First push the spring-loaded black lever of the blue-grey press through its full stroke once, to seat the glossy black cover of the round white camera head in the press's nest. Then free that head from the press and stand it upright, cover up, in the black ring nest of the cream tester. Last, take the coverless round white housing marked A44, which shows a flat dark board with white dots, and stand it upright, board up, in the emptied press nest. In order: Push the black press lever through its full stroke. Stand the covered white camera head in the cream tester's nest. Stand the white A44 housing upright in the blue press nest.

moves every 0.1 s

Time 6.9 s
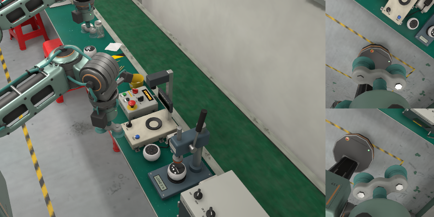C544 R467659393501600501595499468040e404623351 L436655507502600501573499432040e366630468

hold
R504502503502501498500
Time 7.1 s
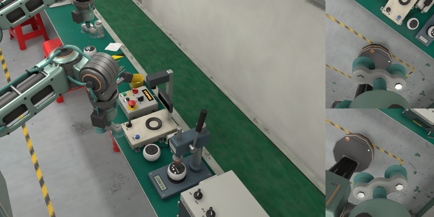C544 R467659393502600502595499468040e404623352 L436655507502600501573499432040e366630468

R511506508505504496500
R519511513508506494500e535503470
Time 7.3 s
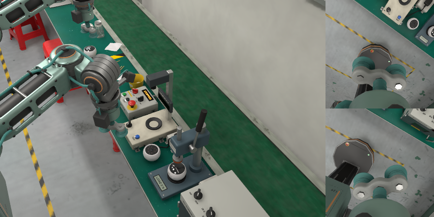C544 R469661396505600506593497464040e408623348 L435655507502600501573499432040e366630468

R524514518511508492500e544507462
R526514520513509491500e545511463
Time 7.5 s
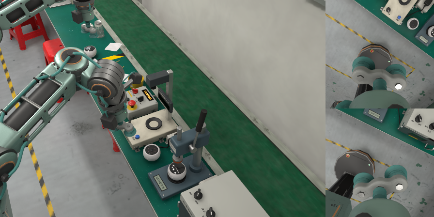C544 R475664400512598514591495458040e418624341 L436655507502600501573499432040e366630468

R526513520514509490500
R526514522514509489500
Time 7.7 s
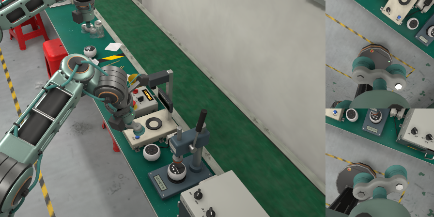C544 R479666403518596521588494453040e426627334 L436655507502600501573499432040e366630468

R526514522514509489500
R526514522514509490500e530517485
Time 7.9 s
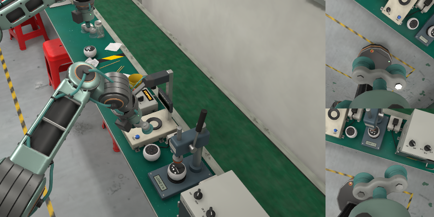C544 R486670409529591531583492445040e433630330 L436655507502600501573499432040e366630468

R526514522514509490500
R526514521514509490500
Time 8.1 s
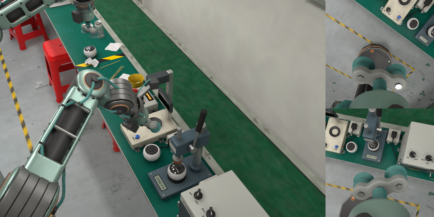C544 R490672412535587536580492440040e439634328 L436655507502600501573499432040e366630468

R526515521514509490500
R526515522514508489500
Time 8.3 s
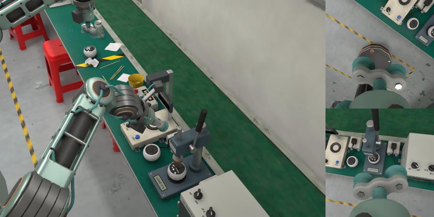C544 R498676418546578543574493433040e443637328 L436655507502600501573499432040e366630468

R526515522513508489500
R526515522514509490500
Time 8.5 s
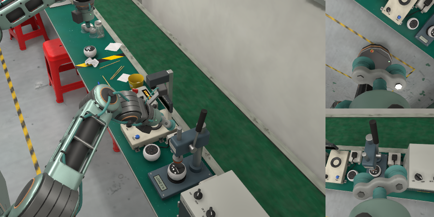C544 R503679423554570547569494428040e447640328 L436655507502600501573499432040e366630468

R526515521514509490500
R523514519512508490500
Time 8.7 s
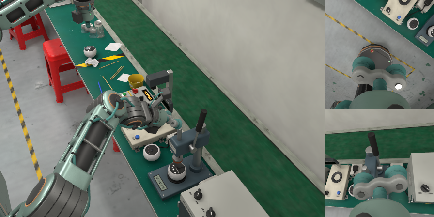C544 R509682427562561549563498423040e450643330 L436655507502600501573499432040e366630468

R519511516510507492500
R512507511507504495500
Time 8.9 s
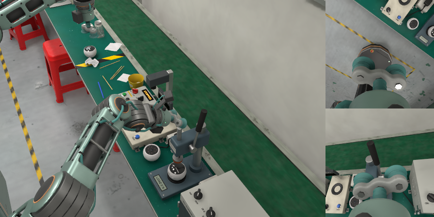C544 R513684430567555550560500420040e452645333 L436655507502600501573499432040e366630468

hold
R500501500
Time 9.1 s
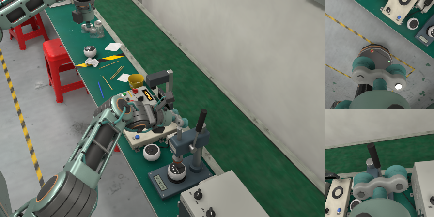C544 R513685431568553550559500420040e453646334 L436655507502600501573499432040e366630468

R499500499500500499500
hold
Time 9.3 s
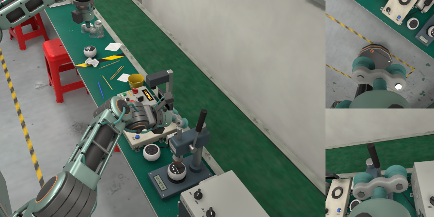C544 R513685431568553550559500420040e453646334 L436655507502600501573499432040e366630468

hold
R504501505
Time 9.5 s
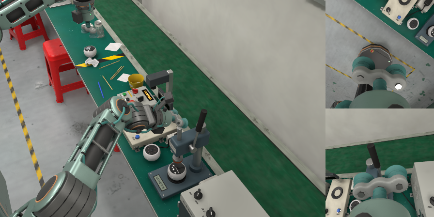C544 R513685431568553550559500420040e453646334 L436655507502600501573499432040e366630468

R511501510
R520503518
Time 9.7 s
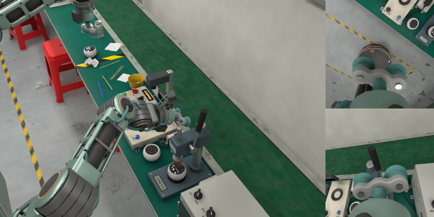C544 R516685434568553550559500419040e454647336 L436655507502600501573499432040e366630468

R528504527
R533505532501500499500
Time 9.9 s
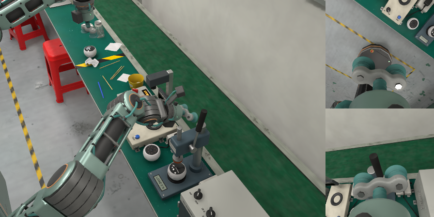C544 R523686440568553550559500420040e455649343 L436655507502600501573499432040e366630468

R535505534
R535506533
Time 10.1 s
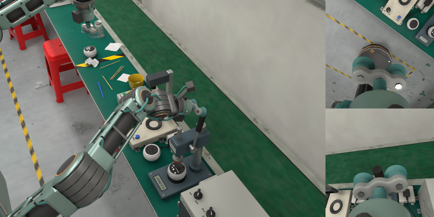C544 R530687448568553551559500420040e456654352 L436655507502600501573499432040e366630468

R534507532
R533510529
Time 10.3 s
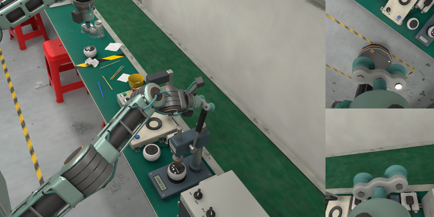C544 R538689454568553551559500420040e457660363 L436655507502600501573499432040e366630468

R529515524
R519518516501500498500
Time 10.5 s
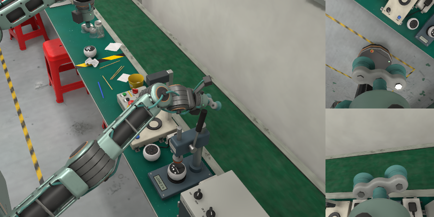C544 R543692458568553551559500420040e456668374 L436655507502600501573499432040e366630468

R508520507
R495515496499501501500
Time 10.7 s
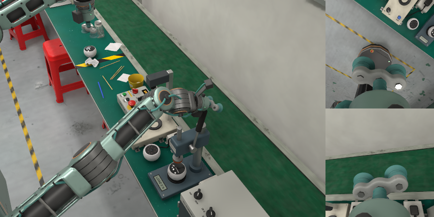C544 R545697460569552551560500420040e457672376 L436655508502600501573499432040e366630468

R480507487497500504500
R469504483494500508500
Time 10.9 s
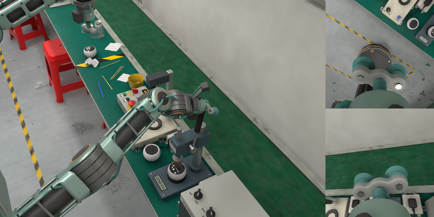C544 R539698457567556549559500420040e458668371 L436655507502600501573499432040e366630468

R464508481491500512500
R464513482490500514500
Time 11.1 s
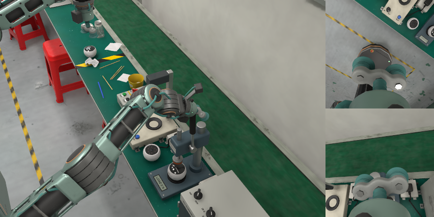C544 R533699454563563546559500419040e457663367 L436655507502600501573499432040e366630468

R467516483490500515500
R467518483489500516500
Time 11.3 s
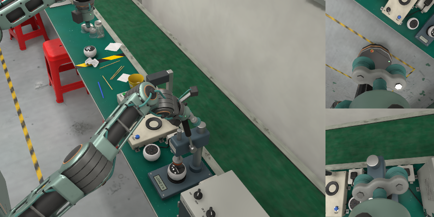C544 R526703450556572541559500420040e456660365 L436655507502600501573499432040e366630468

R465520482489500516500
R464522482490500514500
